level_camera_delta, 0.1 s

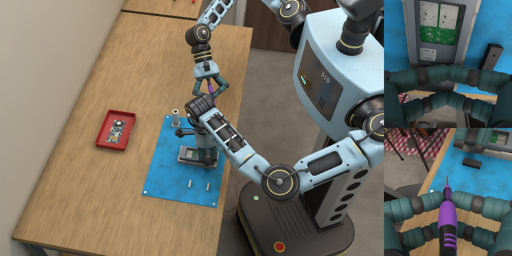R 70 1054 937, 22 66 -71, -97 13 -19, 3, tips 18 -10 107, 19 9 108, -19 5 109, -19 -4 109. L 59 1117 772, 16 99 -1, 7 0 100, 0, tips 19 4 105, 19 -5 105, -19 -6 110, -19 4 109. Base. Camera 1135, 0 79 62, 100 0 0

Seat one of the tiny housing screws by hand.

R500500500500500500497t499510491i509485486m500482484r500518483 L500505499500500498500t500491495i500515489m500516483r500484484
